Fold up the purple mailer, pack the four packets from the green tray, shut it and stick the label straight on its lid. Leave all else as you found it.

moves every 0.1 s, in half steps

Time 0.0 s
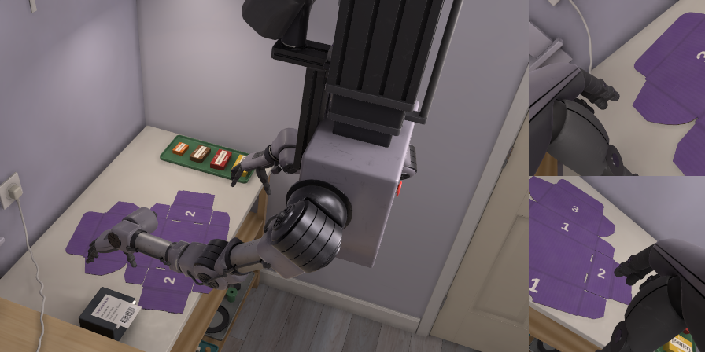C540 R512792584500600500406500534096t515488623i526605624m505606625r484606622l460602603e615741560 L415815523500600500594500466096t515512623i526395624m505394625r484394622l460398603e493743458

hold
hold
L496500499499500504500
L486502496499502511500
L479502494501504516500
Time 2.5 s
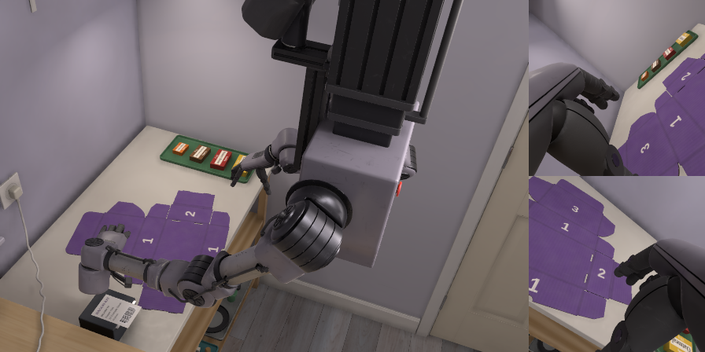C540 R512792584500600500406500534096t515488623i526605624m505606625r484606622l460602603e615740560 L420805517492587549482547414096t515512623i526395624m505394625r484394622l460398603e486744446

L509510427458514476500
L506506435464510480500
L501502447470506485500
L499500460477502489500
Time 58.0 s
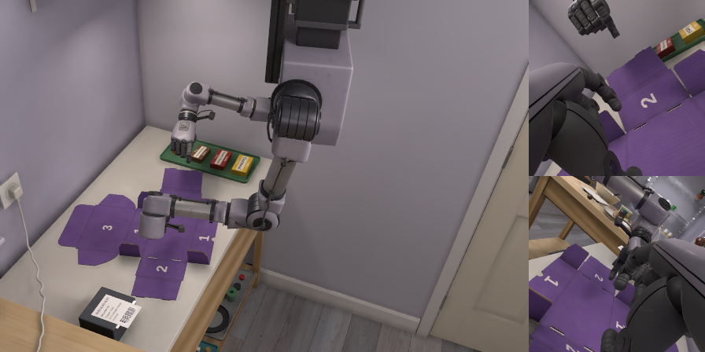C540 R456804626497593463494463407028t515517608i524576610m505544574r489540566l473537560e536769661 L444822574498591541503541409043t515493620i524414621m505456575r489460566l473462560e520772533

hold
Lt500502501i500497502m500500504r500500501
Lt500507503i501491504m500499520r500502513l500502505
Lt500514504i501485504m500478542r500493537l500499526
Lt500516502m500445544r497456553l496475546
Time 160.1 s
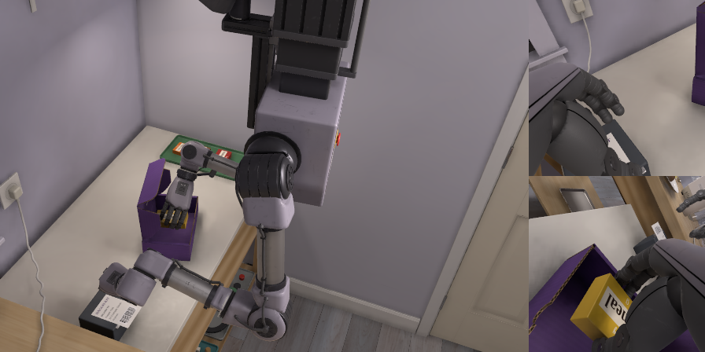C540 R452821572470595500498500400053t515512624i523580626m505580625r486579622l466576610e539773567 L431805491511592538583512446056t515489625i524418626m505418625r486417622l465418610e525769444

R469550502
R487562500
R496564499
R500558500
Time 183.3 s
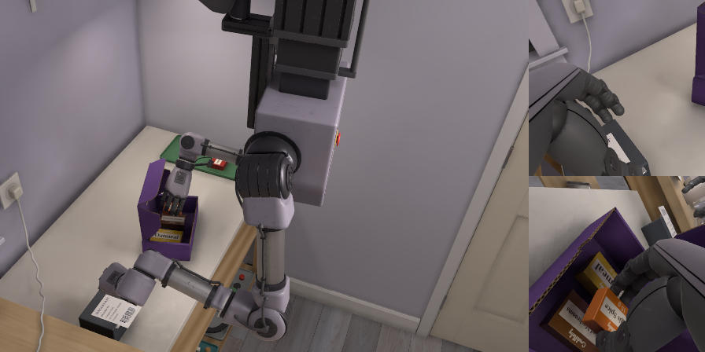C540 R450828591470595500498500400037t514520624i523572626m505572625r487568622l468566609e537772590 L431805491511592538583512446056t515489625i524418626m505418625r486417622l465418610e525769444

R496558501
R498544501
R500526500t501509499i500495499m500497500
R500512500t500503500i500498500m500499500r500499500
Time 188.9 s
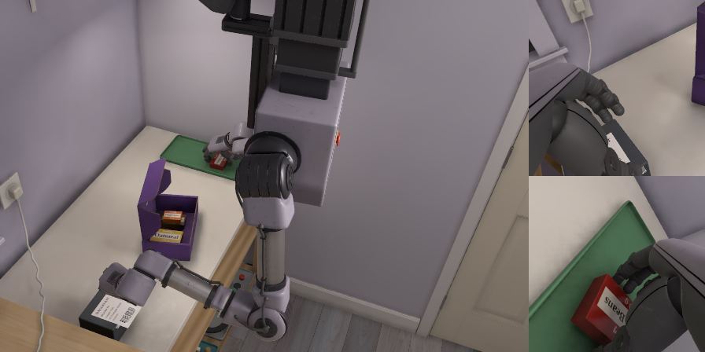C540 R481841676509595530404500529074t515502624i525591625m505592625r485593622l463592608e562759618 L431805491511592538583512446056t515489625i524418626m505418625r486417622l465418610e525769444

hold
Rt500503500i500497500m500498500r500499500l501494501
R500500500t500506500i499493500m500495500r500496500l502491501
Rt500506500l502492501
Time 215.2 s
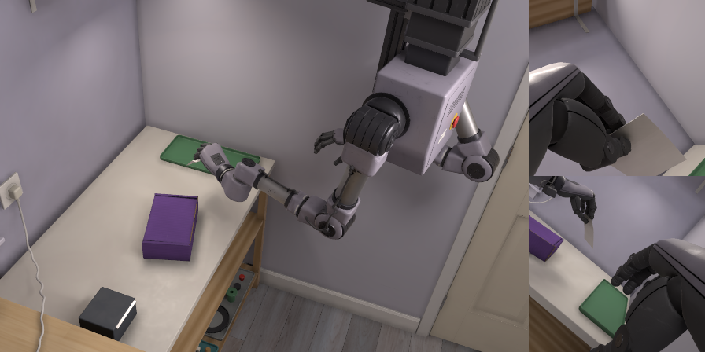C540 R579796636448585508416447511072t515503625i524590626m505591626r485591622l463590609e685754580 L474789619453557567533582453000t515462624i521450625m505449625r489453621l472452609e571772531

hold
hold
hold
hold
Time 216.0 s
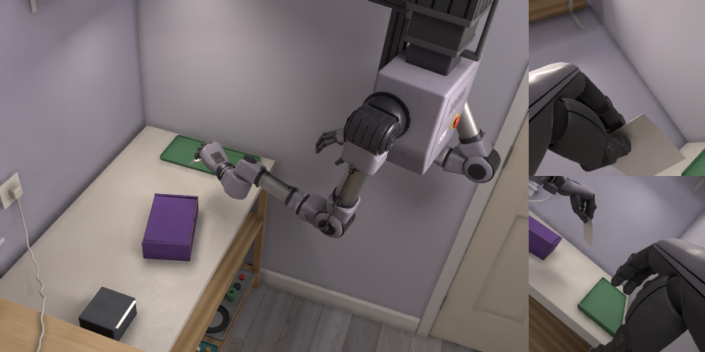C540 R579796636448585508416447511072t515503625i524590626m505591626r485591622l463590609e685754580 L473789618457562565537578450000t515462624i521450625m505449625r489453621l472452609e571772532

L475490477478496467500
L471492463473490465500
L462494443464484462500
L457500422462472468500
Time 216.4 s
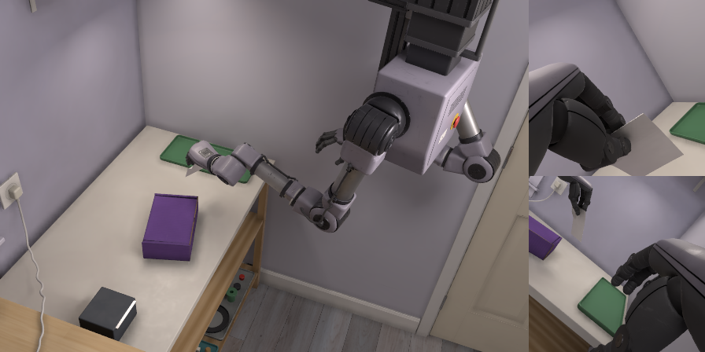C540 R579796636448585508416447511072t515503625i524590626m505591626r485591622l463590609e685754580 L467789608471584546559554440000t515462624i521450625m505449625r489453621l472452609e567771536

L454506408464462480500
L462518407475454500500
L467526414485450518500
L477528438494456525500
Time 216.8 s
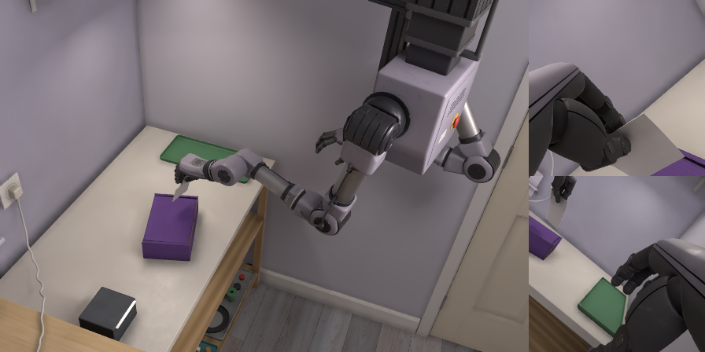C540 R579796636448585508416447511072t515503625i524590626m505591626r485591622l463590609e685754580 L458793589458588522575547454000t515462624i521450625m505449625r489453621l472452609e568771533

L485520463499468523500
L490516478503476520500
L491516480503478520500
L492518484504478520500
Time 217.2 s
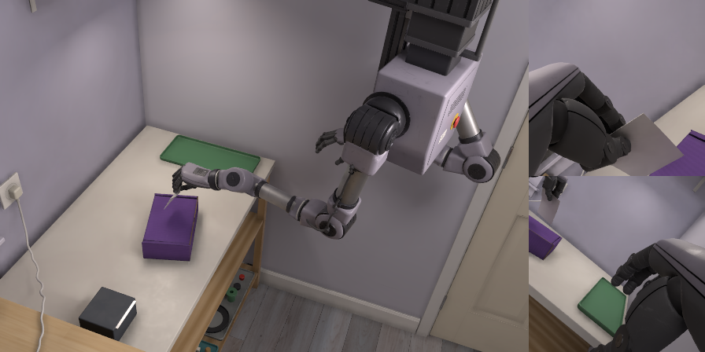C540 R579796636448585508416447511072t515503625i524590626m505591626r485591622l463590609e685754580 L455796583443581514575559469000t515462624i521450625m505449625r489453621l472452609e571772530

L492518490506482519500
L493518492508482518500
L493518492508482518500
L493516492510482518500
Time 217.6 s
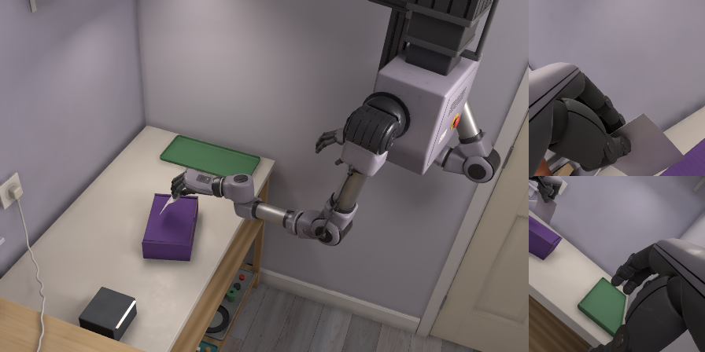C540 R579796636448585508416447511072t515503625i524590626m505591626r485591622l463590609e685754580 L454799581431572509570569482000t515462624i521450625m505449625r489453621l472452609e568772524

L489522491515474525500
L484530491520466533500
L489522498516474528500
hold
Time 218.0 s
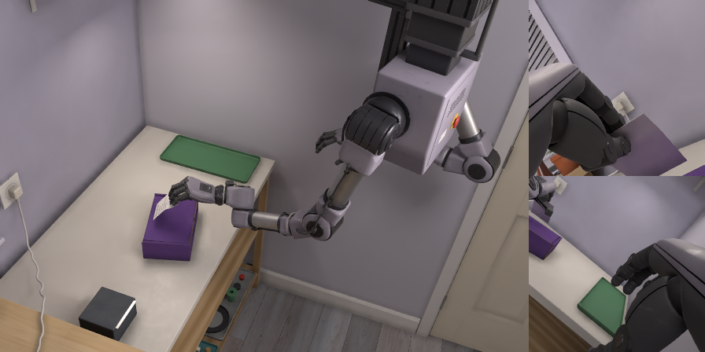C540 R579796636448585509416447511072t515503625i524590626m505591626r485591622l463590609e685754580 L451803580418557502557582502000t515462624i521450625m505449625r489453621l472452609e562771527

hold
L500502500
hold
hold
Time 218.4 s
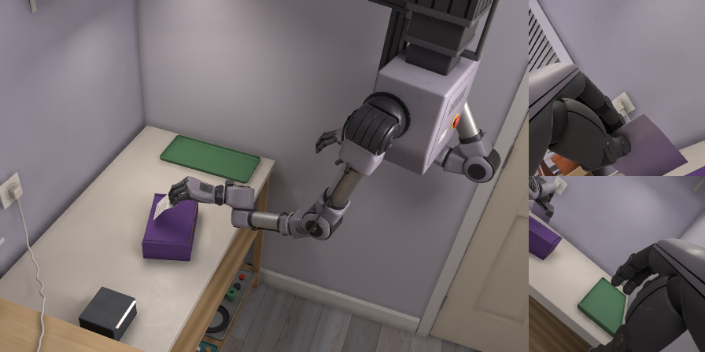C540 R579796636448585508416447511072t515503625i524590626m505591626r485591622l463590609e685754580 L451803580418557502557582502000t515462624i521450625m505449625r489453621l472452609e562771528

R494500502 L497500497500498500500 B499501498
R487500504500496500500 L493500492 B496503494
R477500508500494500500 L489500487500496500500 B492504488
R474500511500494500500 L487500481500494500500 B490505484
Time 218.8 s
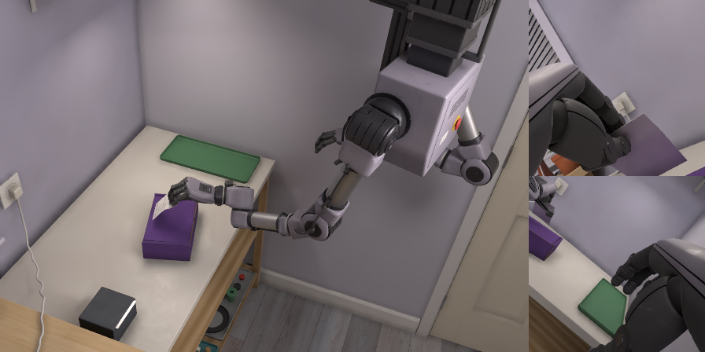C540 R579796636448585508416447511072t515503625i524590626m505591626r485591622l463590609e685756579 L451803579418557502558582502000t515462624i521450625m505449625r489453621l472452609e561771527

R473500513500494500500 L485500482500492500500 B489506482
R472500511500494500500 L484498484500494500500 B490506484
R477500508500494500500 L487498487500494500500 B492505487
R487500504 L493502492 B495503491
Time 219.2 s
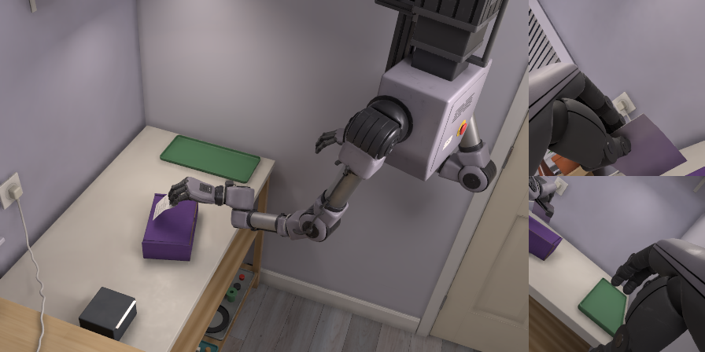C540 R579796636448585508416447511072t515503625i524590626m505591626r485591622l463590609e683760576 L451803579418557502557582502000t515462624i521450625m505449625r489453621l472452609e559770526

R495500504 L497500499
hold
hold
hold
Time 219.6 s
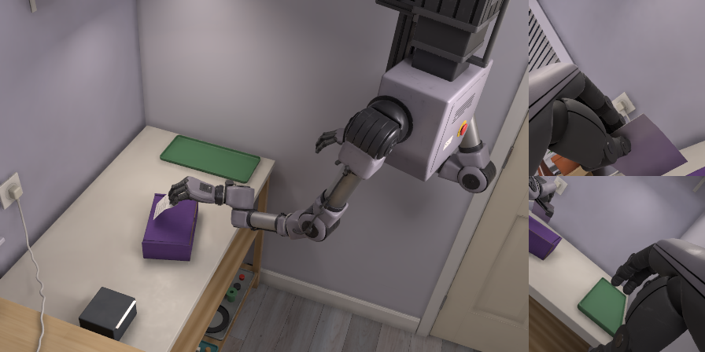C540 R579796636448585508416447511072t515503625i524590626m505591626r485591622l463590609e683761576 L451803580418557502557582502000t515462624i521450625m505449625r489453621l472452609e559770526

R500500500
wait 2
L500510500
L502520499
L502526499498502501500
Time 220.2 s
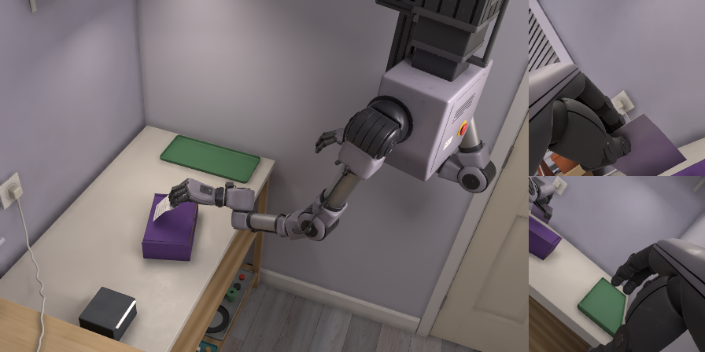C540 R579796636448585508416447511072t515503625i524590626m505591626r485591622l463590609e683761576 L451806580418557502557582502000t515462624i521450625m505449625r489453621l472452609e559770526

L502526499
L502526499497502499500
L506526500499500496500
L513526500499500492500
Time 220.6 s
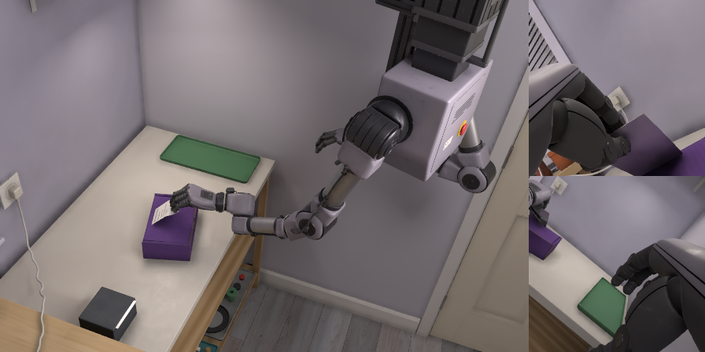C540 R579796636448585508416447511072t515503625i524590626m505591626r485591622l463590609e683761576 L452811580419558502558581501000t515462624i521450625m505449625r489453621l472452609e557770527

L519526500499500490500
L519528500500500487500
L515528501499500485500
L511528501499500484500
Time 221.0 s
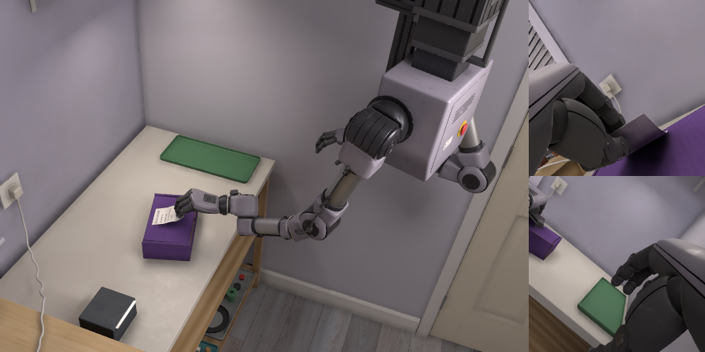C540 R579796636448585508416447511072t515503625i524590626m505591626r485591622l463590609e683761576 L455817580425566502566575500000t515462624i521450625m505449625r489453621l472452609e560770527

L506528500501500483500
L504528499501500483500
L500522500499500485500
L500514500
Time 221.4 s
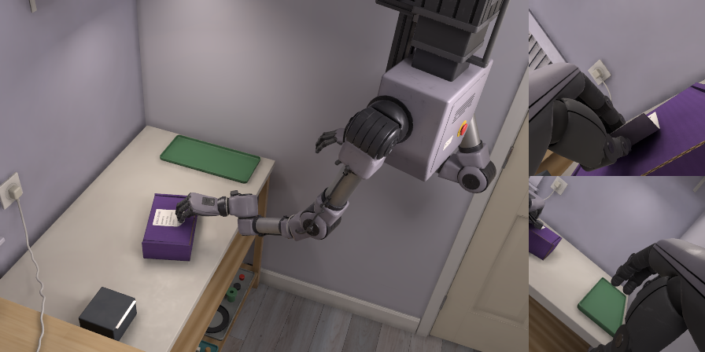C540 R579796636448585508416447511072t515503625i524590626m505591626r485591622l463590609e683761576 L456822580432574502574568500000t515461624i521450625m505449625r489453621l472452609e560770528

hold
L502506499499500498500
hold
Lt500497499i500505498r500502499
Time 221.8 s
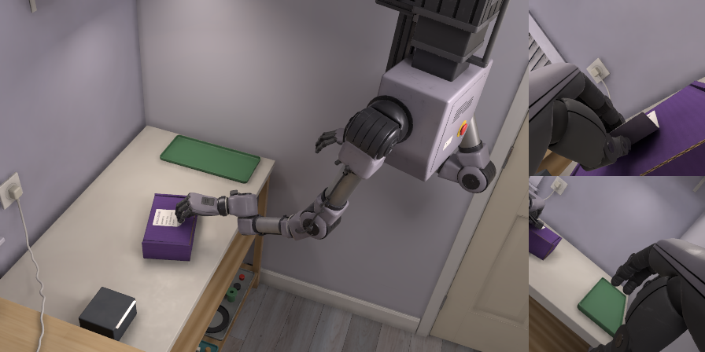C540 R579796636448585508416447511072t515503625i524590626m505591626r485591622l463590609e683761576 L456823580433574501574567500000t515461623i521449625m505449625r489452622l472452609e560770528

L500504500501500497500t500498499i500504499r500501499
L497502499499500485500t500499500i500501500m500501500r500501500
L495500497497500473500t500501500i500499500m500499500r500499500
L493498498498502469500l500499500
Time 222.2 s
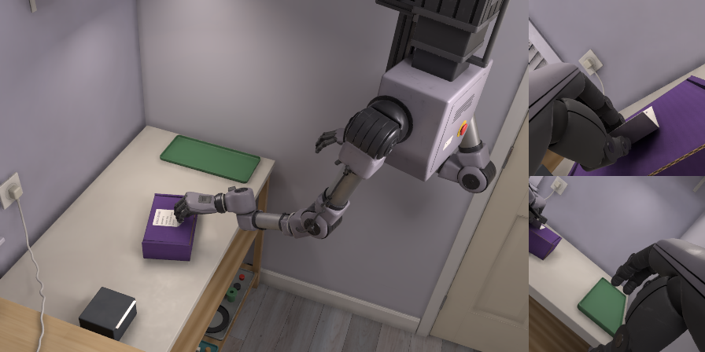C540 R579796636448585509416447511072t515503625i524590626m505591626r485591622l463590609e683761576 L456823579442582501582558499000t515461623i521448626m505448625r489452622l472452609e561770528

L493498498497502467500t499500500i500501500m500500499
L491498499497502467500t500501500i500501500
L492500501499500466500t499503500i500499499m500498500r500498500l500498500
L489502499499500466500t500508500i501495498m500493500r499494500l499494500
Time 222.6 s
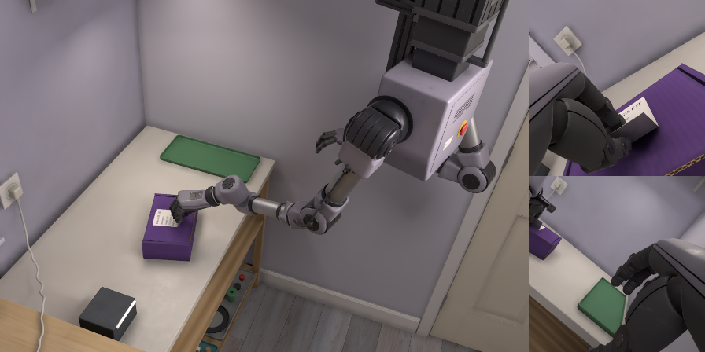C540 R579796636448585508416447511072t515503625i524590626m505591626r485591622l463590609e683761576 L455823579463593501593537498000t515462623i521448626m505447625r489450621l471450609e560770532

L492504501499500466500t500513501i501485499m500488501r499490500l498490500
L490504501497500467500t500519501i502482499m500487500r499487500l496483500
L492506501497498467500t500519501i501489500r499491500l497487500
L491508499499498466500t500518501i500497500m500496500r499491500l498491500
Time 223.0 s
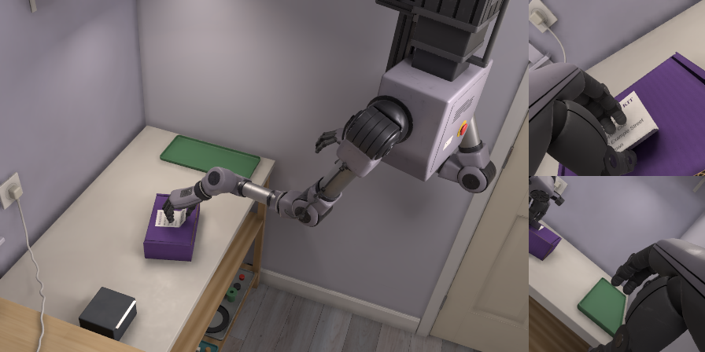C540 R579796636448585509416447511072t515503625i524590626m505591626r485591622l463590609e683761576 L454824580486599500599514498031t515479623i522432624m505433625r488437621l468433609e555767537

L491508499499500466500t500512501i500500501m500498501r499493500l499496500
L491504499498500469500
L494504500499500471500t500501500
L496504499499500473500t500495500i500501500m500501500r500501500l500501500
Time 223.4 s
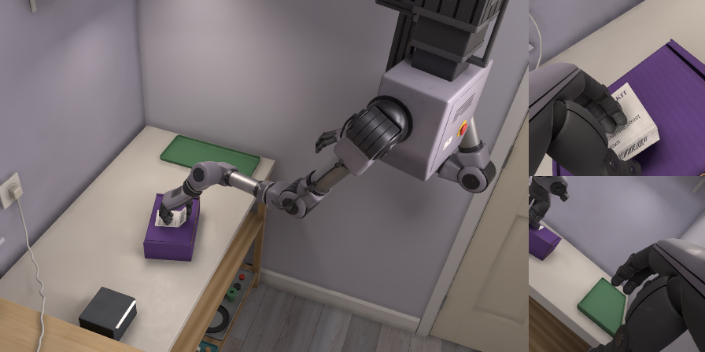C540 R579796636448585509416447511072t515503625i524590626m505591626r485591622l463590609e683761576 L453825580505600500600495498039t515487624i522433625m505433625r487431621l467431609e546763540

L500508500500500475500t500488499i500504499m500502499r500503500l501503500
Lt500491500i500501500m500500499r500501500l500501500
L513510500499500496500t500497500i500495500m500495500r500495500l499496500
L514508497499500503500t501501501i501491501m500492501r499492500l498492500
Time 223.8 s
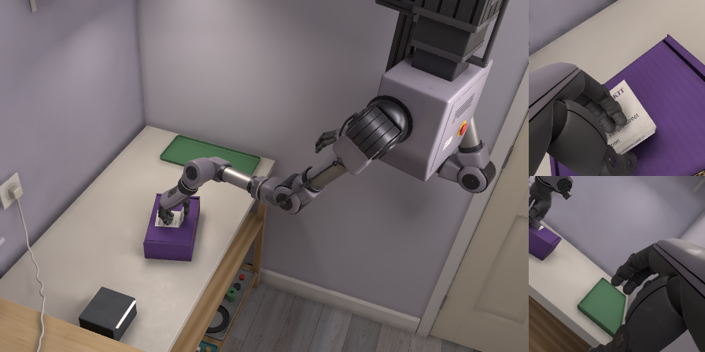C540 R579796636448585508416447511072t515503625i524590626m505591626r485591622l463590609e683761576 L453824580515599500599485497031t515478624i522433624m505432624r487430621l467430609e541760541

L515510499499500504500t501501501i501493501m500495501r500495500l499495500
L515508499499500504500t500505500i501490501m500492501r500495500l499495500
L515510499t500509500i501486501m500488501r499494500l499494500
L516510499499500503500t500511500i502483501m500485501r499492500l498493500
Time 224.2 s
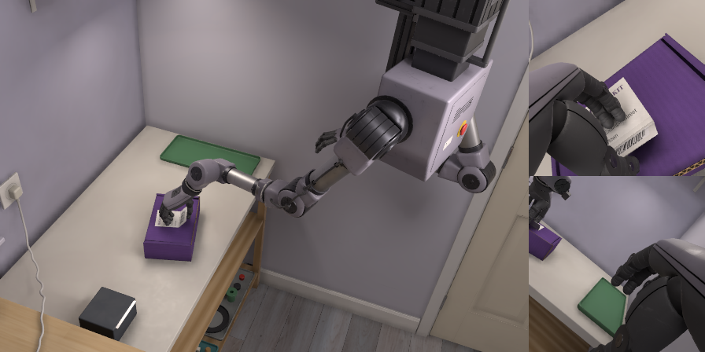C540 R579796636448585508416447511072t515503625i524590626m505591626r485591622l463590609e683761576 L455824579511599500599489497044t515484624i523426625m505424625r486422621l465422610e544762540

L513508500499500504500t500506500i502483501m500486501l499495500
L506494500500500506500i501484501m500488501
L494482500501500510500i501486500l500499500
L472480499i500496500m500498500
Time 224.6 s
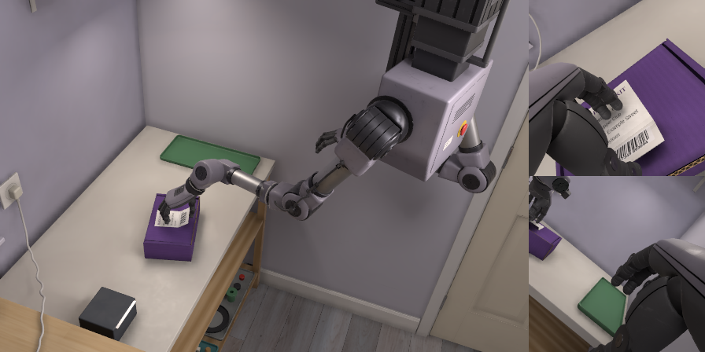C540 R579796636448585508416447511072t515503625i524590626m505591626r485591622l463590609e683761576 L455822580505600500600495497063t515488624i525409625m505411626r486418621l465418610e547764539

L458490499499500504500i499506500m500505500
L456502502499500498500i499509500m500507500
L469512502499500492500i499507500
L483518499500500487500
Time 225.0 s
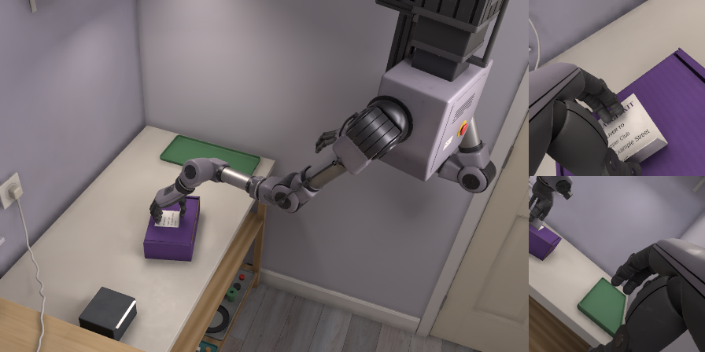C540 R579796636448585509416447511072t515503625i524590626m505591626r485591622l463590609e683761576 L447823580509600500600491497056t515488624i524418625m505418626r486418621l465418610e540759541

L491518499500500487500
L498512501499500492500
L506512500499498496500i500498500
L510512499501498508500
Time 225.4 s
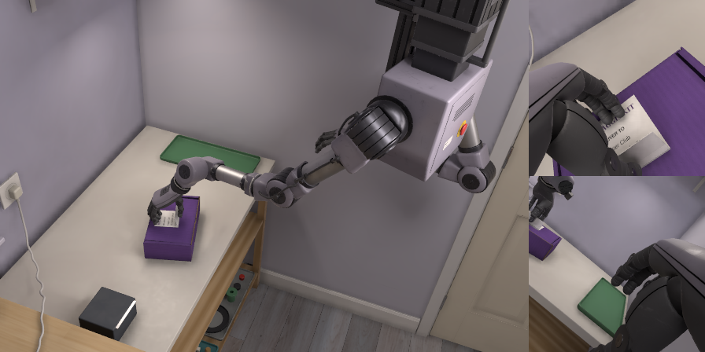C540 R579796636448585508416447511072t515503625i524590626m505591626r485591622l463590609e683761576 L446824580512599500599488498053t515488624i523421625m505420625r486418621l465418610e536756543

L512512498500500519500i500496500
L512512498500502525500
L510508499499500528500i500496501m500498501
L508506499501500527500
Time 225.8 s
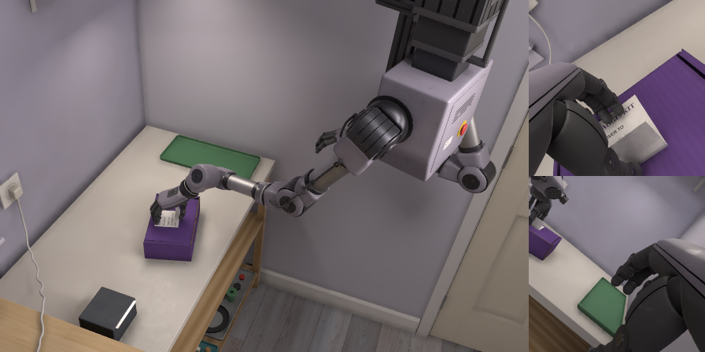C540 R579796636448585508416447511072t515503625i524590626m505591626r485591622l463590609e683761576 L447825580493600500600507498056t515489624i524417626m505418626r486418621l465418610e543762540

L508504499501500527500i500501500m500499500
Lt501498500
L508508499m500501499
L504498499499500498500t501497500m500501500
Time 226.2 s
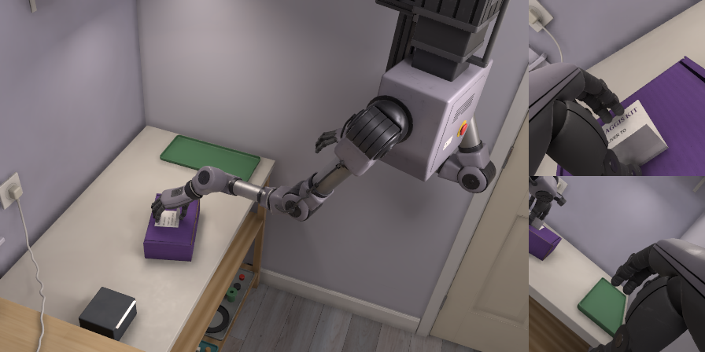C540 R579796636448585508416447511072t515503625i524590626m505591626r485591622l463590609e683761576 L447824580485599500599515497056t514490624i524418625m505418625r486418621l465418610e548764539

L506484498500500494500t501496500
L504468499501500489500
L502464499500500487500t500500501
L501476502t500501500
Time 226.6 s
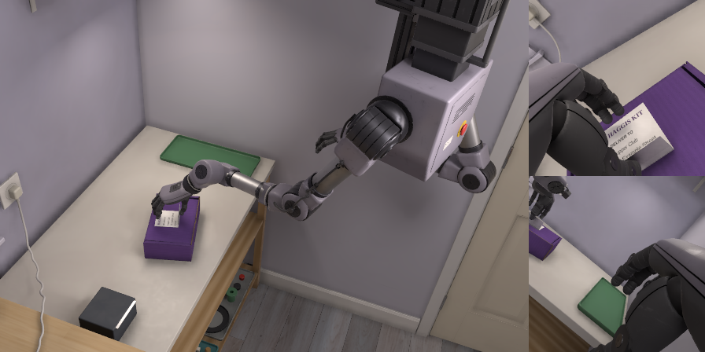C540 R579796636448585508416447511072t515503625i524590626m505591626r485591622l463590609e683761576 L448818580492600500600508497053t515487625i524418625m505419625r486418621l465418610e547764539

hold
L503500501
hold
L504494499t500502500i500499500m500498500r500498500l500498500
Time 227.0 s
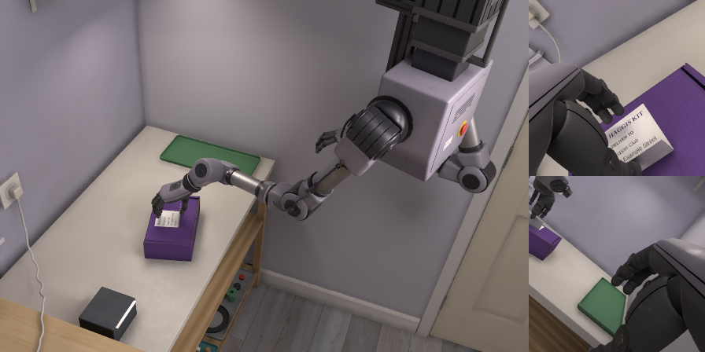C540 R579796636448585508416447511072t515503625i524590626m505591626r485591622l463590609e683761576 L448818580493600500600507497054t515488624i524418625m505418625r486418621l465418610e547764539

L522468497t500505500i500495500m500495500r500495500l499495500
L542440492t500508500i501492500m500492500r499492500l499495500
L552424493t500510500i501490500m500490500r499490500l499494499
L554422492t500511500i501489500m500489500r499489500l499493498
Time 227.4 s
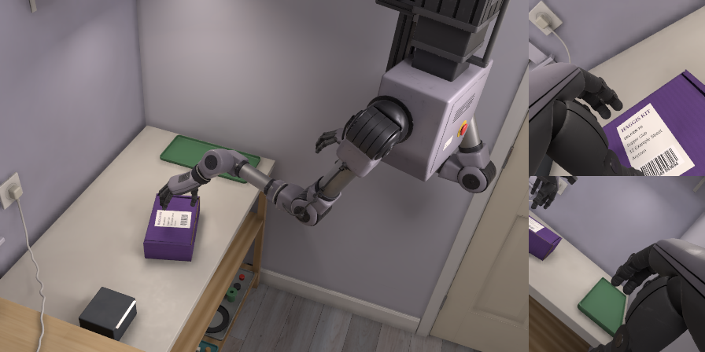C540 R579796636448585508416447511072t515503625i524590626m505591626r485591622l463590609e683761576 L457806578492600500600508497073t515497624i525409626m505409626r485408621l463411609e554767537

L554422492t500512500i501490500m500489500r499490500l498490496
L554422490t500511500i501490500m500489500r499489500l498490495
L552424493t500509499i501492499m500490500r499491500l498492496
L549428494i501495499
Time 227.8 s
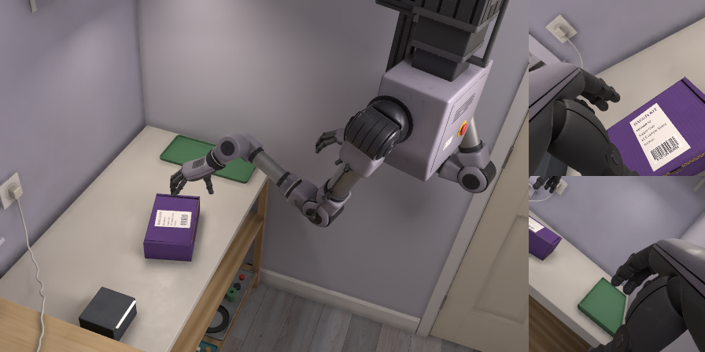C540 R579796636448585508416447511072t515503625i524590626m505591626r485591622l463590609e683761576 L468790577492600500600508497096t515511624i526396625m505395626r484395622l461402605e563768538

L532452495
Lr500499500
hold
L500500500
